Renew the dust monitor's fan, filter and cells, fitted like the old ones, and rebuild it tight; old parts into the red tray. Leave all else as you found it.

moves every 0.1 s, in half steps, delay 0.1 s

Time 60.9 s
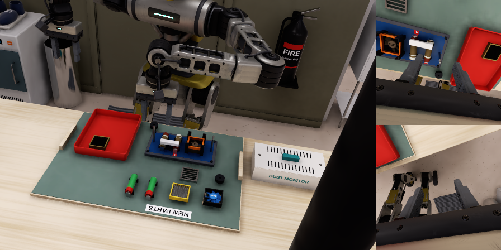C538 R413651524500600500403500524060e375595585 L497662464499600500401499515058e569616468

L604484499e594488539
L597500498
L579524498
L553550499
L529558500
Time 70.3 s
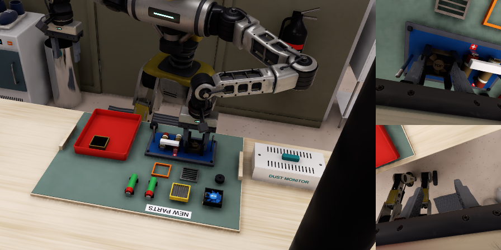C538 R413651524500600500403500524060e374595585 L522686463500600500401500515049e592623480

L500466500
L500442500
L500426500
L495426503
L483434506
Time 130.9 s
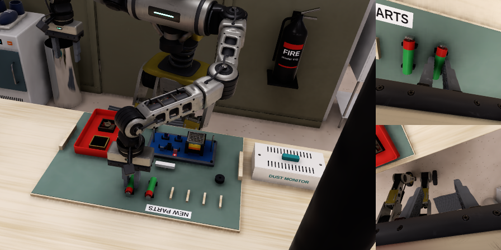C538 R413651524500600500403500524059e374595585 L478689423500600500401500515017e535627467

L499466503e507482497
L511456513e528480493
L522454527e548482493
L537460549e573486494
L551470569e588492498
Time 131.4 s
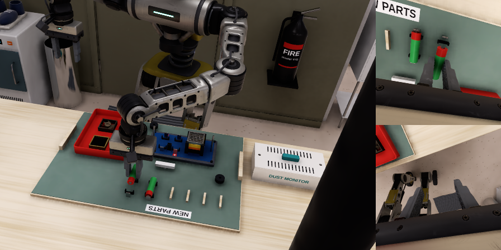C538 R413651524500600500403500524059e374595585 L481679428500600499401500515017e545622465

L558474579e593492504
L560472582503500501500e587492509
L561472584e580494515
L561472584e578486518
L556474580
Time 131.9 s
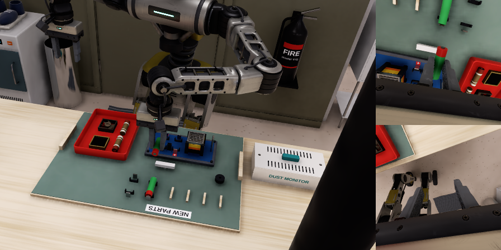C538 R413651524500600500403500524059e374595585 L497671450499600500401499515017e570619468

L552478571
L539490554
L527506538
L513532518
L503552505
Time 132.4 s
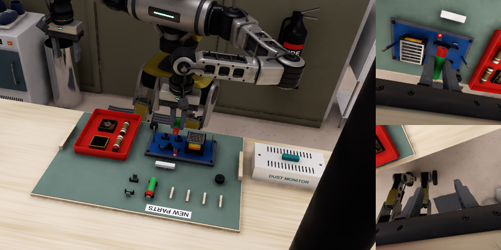C538 R413651524500600500403500524059e374595585 L508669465499600500401499515017e580619472

L501550502
L500534500
L500518500
hold
hold
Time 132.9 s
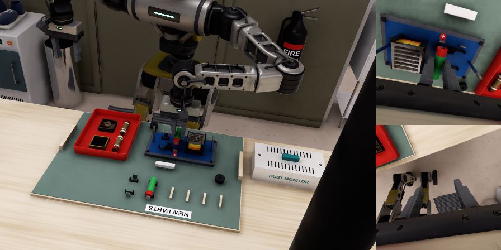C538 R413651524500600500403500524059e374595585 L508679465500600500401500515017e580623473

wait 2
L500498500
L500500500499500498500
L501510502
L500522500
L500526500
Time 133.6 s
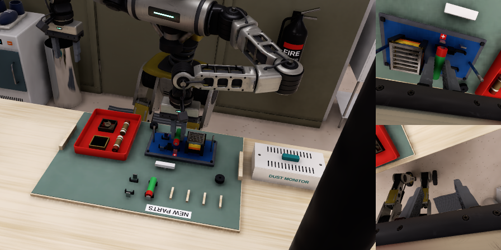C538 R413651524500600500403500524059e374595585 L508681465500600500401500515017e580624473

L500526500
L500522500
L500518500
L503520501
L503520501
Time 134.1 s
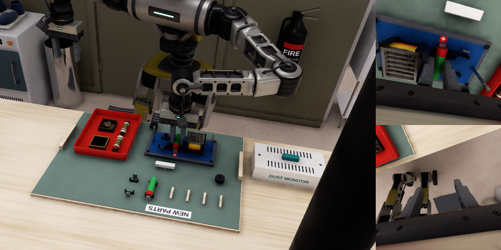C538 R413651524500600500403500524059e374595585 L508685465500600499401500515017e580625473

hold
hold
hold
L499500498500500500500
hold
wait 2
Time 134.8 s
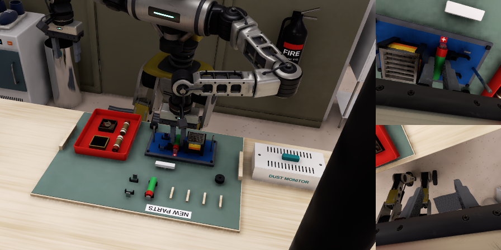C538 R413651524500600500403500524059e374595585 L508686465500600499401500515017e580626473

L500500500
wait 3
L500500500500500500510
L500500500500500500509
hold
hold
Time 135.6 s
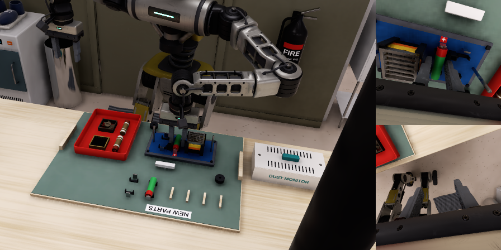C538 R413651524500600500403500524059e374595585 L508686465500600499401500515026e580626473

L500498500
L500490500
L501476502
L501448502
L500424500
L498418496502500499500
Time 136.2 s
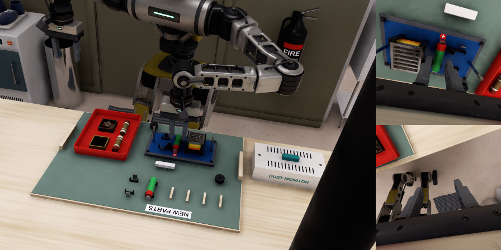C538 R413651524500600500403500524059e374595585 L508675465500600499401500515026e580622473

L497428488
L490452474
L483480455
L474504433
L469520417e456502483
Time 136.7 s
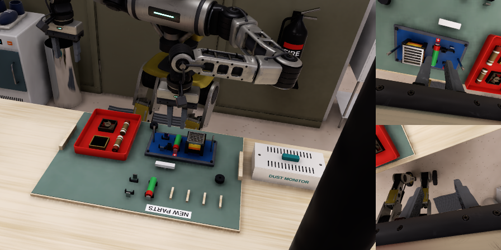C538 R413651524500600500403500524059e374595585 L505664455500600500401500515026e574618470

L467530409e450506484
L465530404e444508485
L465532404e435506485
L466530407
L471528421
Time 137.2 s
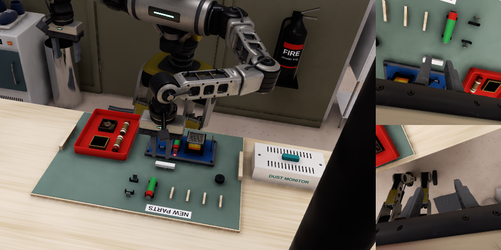C538 R413651524500600500403500524059e374595585 L495672430500600501401500515026e557620466

L478530440
L486532462
L494528483
L499516494
hold
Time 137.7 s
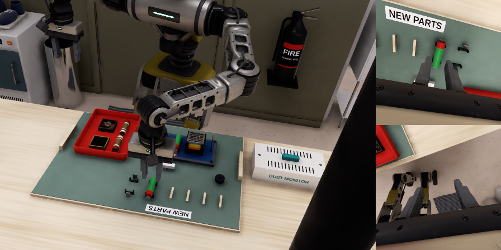C538 R413651524500600500403500524059e374595585 L492679421500600500401500515026e548623465

hold
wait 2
L501516502
L499532503
L499538503
L498536501
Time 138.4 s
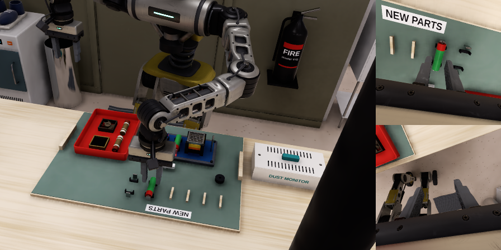C538 R413651524500600500403500524059e374595585 L492683421500600500401500515026e548625466

L501530502
L500520500498498501486
L500510500
hold
hold
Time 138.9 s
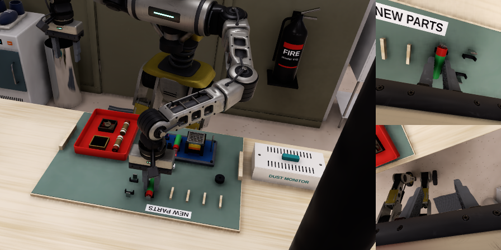C538 R413651524500600500403500524059e374595585 L492689421500600499401500514017e548627466

L500502500500500500494
L500488500
L501470502500504500500
L502456508500516500500
L501452515500530500500e517474498
L503460525502550499500e519476498
L506472535502570499500e527484500
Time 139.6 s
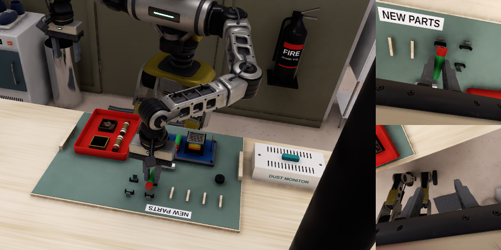C538 R413651524500600500403500524059e374595585 L492679424500600499405500531017e552622465

L506478544500586500500e535488503
L506474548500594500500
L506474550501596497500
L506474548501596497500
L507472548500596500500
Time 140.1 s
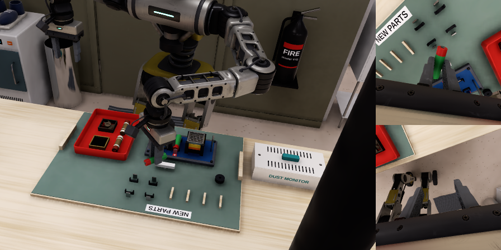C538 R413651524500600500403500524059e374595585 L494672436500600499461501592017e560619466

L508472549500596500500e526482503
L506474550502596499500
L506474548502598499500
L506472548500598500500
L507474548499596498500
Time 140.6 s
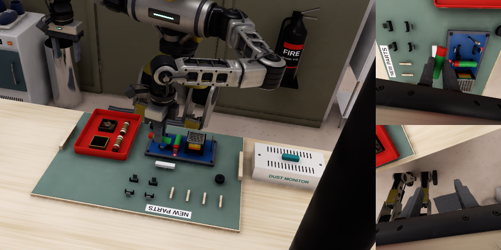C538 R413651524500600500403500524059e374596585 L496665450500600500551500586017e566616467

L506474548499596498500
L507474548502596499500e508486503
L506480544502590499500e512488503
L506494539500580500500e508494503
L504518531500562500500
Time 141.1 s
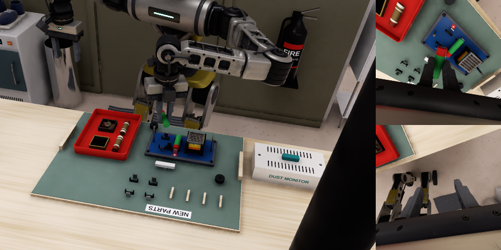C538 R413651524500600500403500524059e374595585 L498658463500600500599500514017e569614468

L503538521500542500500
L501560511500524500500
L500570504500510500500
L501558502
L500536500
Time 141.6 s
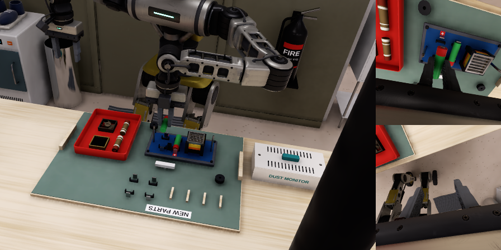C538 R413651524500600500403500524059e374595585 L498672467500600500599500485017e570621469

L500518500
hold
hold
hold
hold
L500510500
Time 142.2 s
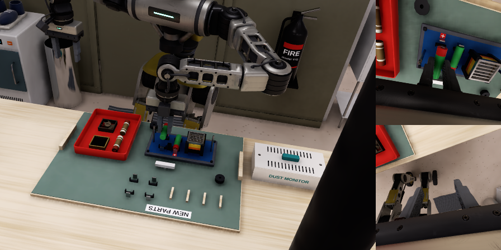C538 R413651524500600500403500524059e374595585 L498676467500600500599500485017e570622469

L500524500
L500530500
L499530498
L500526500
L500522500
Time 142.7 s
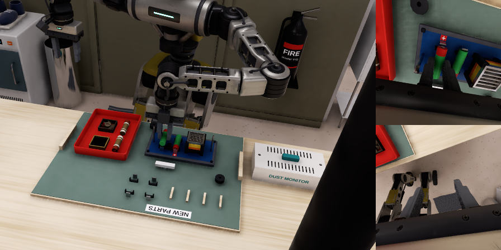C538 R413651524500600500403500524059e374595585 L498683467500600500599500485017e570625469

L500520500
L500520500
L500518500
L500518500
L500520500502500499500
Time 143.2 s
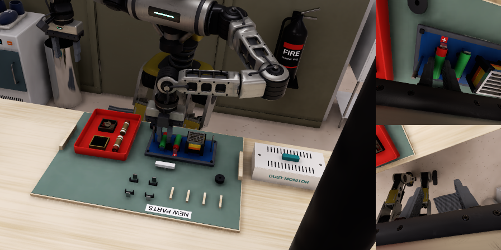C538 R413651525500600500403500524059e374595585 L498685467500600499599500485017e570626469

hold
hold
hold
L499500498500500500500
hold
hold
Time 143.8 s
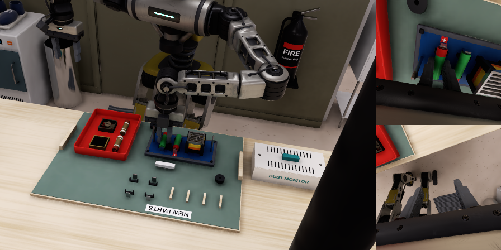C538 R413651524500600500403500524059e374595585 L498686467500600500599500485017e570627469

hold
L500500500
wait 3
L500500500500500500510
L500500500500500500509
hold
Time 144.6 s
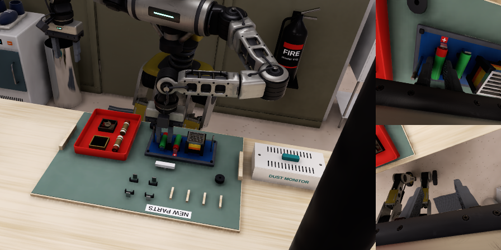C538 R413651524500600500403500524059e374595585 L498686467500600500599500485026e570627469

hold
L500498500
L500492500
L501478502
L501452502
L500428500
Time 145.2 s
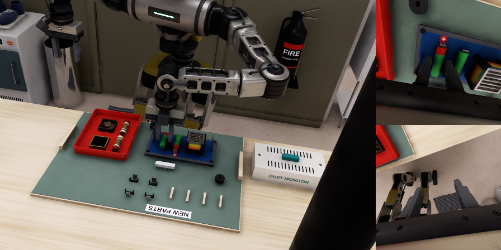C538 R413651524500600500403500524059e374595585 L498680467500600500599500485026e570624469

L500416500502500499500
L499416498
L500434491
L502460481
L504494467
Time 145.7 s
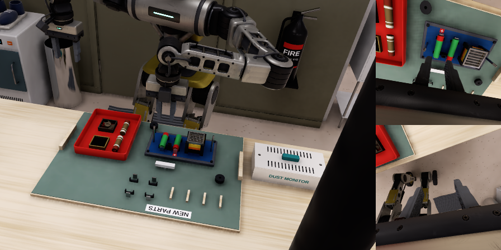C538 R413651524500600500403500524059e374595585 L498661465500600500599500485026e570617468

L505522455500500500540
L505546442
L506560435
L505560437e496518500
L505552446e493514499
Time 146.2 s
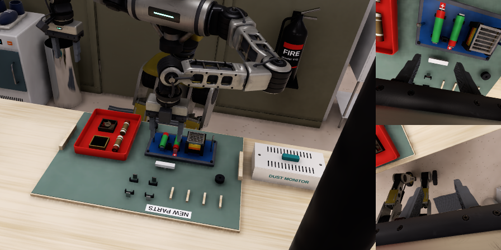C538 R413651524500600500403500524059e374595585 L500673449500600501599500485066e569621468

L503540465e493514499
L502528481e496512500
L501512493e500502500
hold
hold
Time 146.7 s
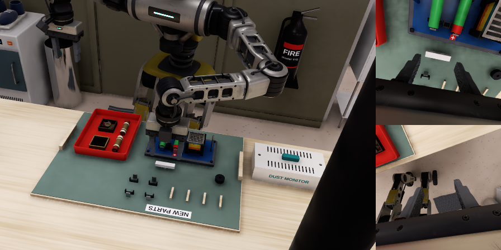C538 R413651524500600500403500524059e374595585 L500679444500600500599500485066e568623468

hold
hold
L499516498
L499532498500498500500
L499538498
L499536498
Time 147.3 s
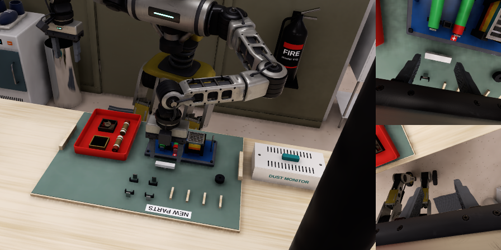C538 R413651524500600500403500524059e374595585 L500684444500600500599500486066e568625468

L499530498
L500520500
L500510500
hold
hold
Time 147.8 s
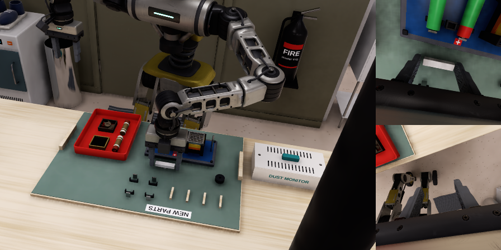C538 R413651524500600500403500524059e374595585 L500689444500600500599500486066e567628469

L502500499498500501479
hold
hold
hold
L498498501
L499484503
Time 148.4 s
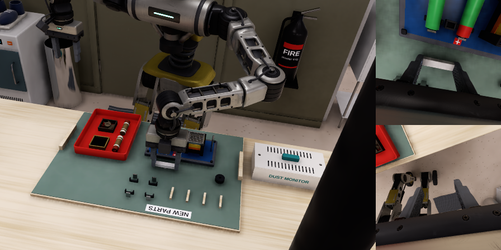C538 R413651524500600500403500524059e374595585 L500689443500600500599500486057e568628469

L501468506
L503452521
L504438536
L506426544
L506424548
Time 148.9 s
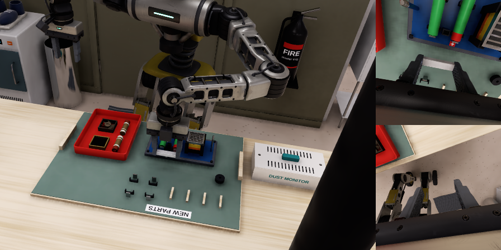C538 R413651524500600500403500524059e374595585 L501677449499600499599500486057e571622469

L506436544
L507454537e510476502
L503482530502502499500
L501510521
L501536511
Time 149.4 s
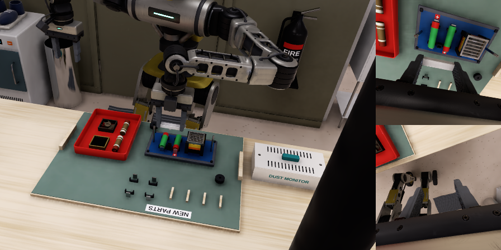C538 R413651524500600500403500524059e374596585 L502665460500600499599500485057e573618470

L502552504
L500546500
L500532500
L500518500
hold
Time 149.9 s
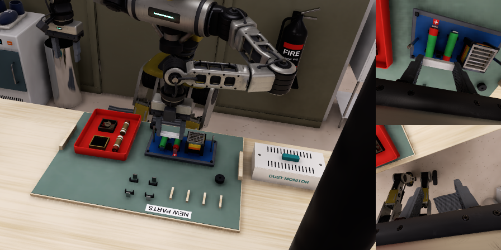C538 R413651524500600500403500524059e374595585 L502676461500600500599500485057e574623470

hold
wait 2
L500508500
L500518500
L499524498
L499522498
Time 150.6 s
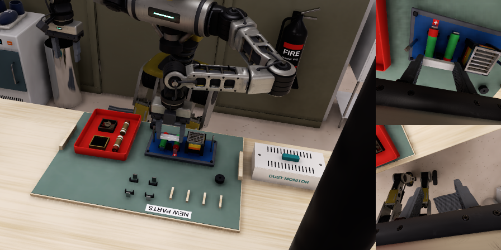C538 R413651524500600500403500524059e374595585 L502678460500600500599500485057e574624470

L500520500
L501518502
L500516500
L500518500
L500522500
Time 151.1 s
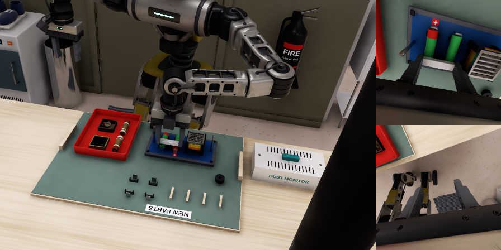C538 R413651525500600500403500524059e374595585 L502682460500600499599500485057e574625470

L500524500
hold
hold
L500516500
L500508500
L500500500
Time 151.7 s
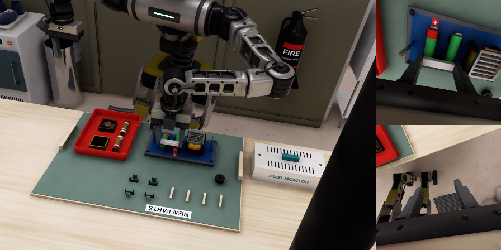C538 R413651525500600500403500524059e374596585 L502682460500600500599500485057e574625470

L500494500500500500500
L500492500
hold
hold
L500500500
hold
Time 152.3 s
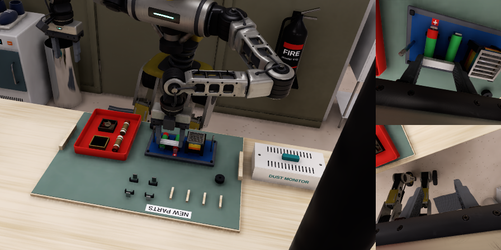C538 R413651524500600500403500524059e374595585 L502682460500600500599500485057e574625470

hold
hold
L501500502500500500510
L501500502500500500509
hold
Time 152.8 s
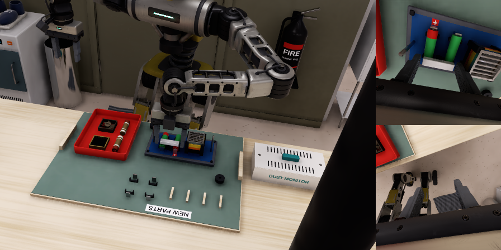C538 R413651524500600500403500524059e374595585 L503682460500600500599500485066e574625470

L500500500
L500492500
L500476500
L500456500
L500438500
